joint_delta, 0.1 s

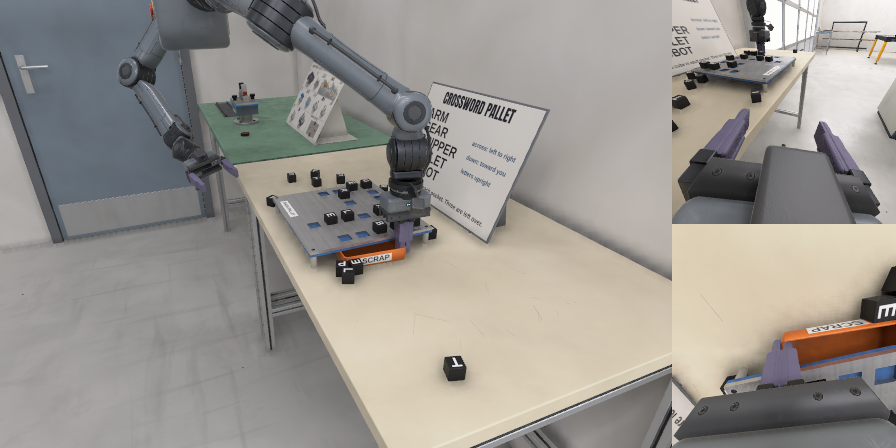R joints 40 77 -76 62 -53 6 -9, 323 -683 865, 1 -1 -100, -100 8 -1, 2. L joints -44 10 -48 92 -20 14 -47, 1 -183 894, 34 -92 -18, -93 -31 -18, 94. Torso joints 548. Base. Camera -97 -1391 1324, 31 84 -45, 93 -36 -2

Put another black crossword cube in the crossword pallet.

R516479494447493514435498 L500500500501500500500500 B500500500
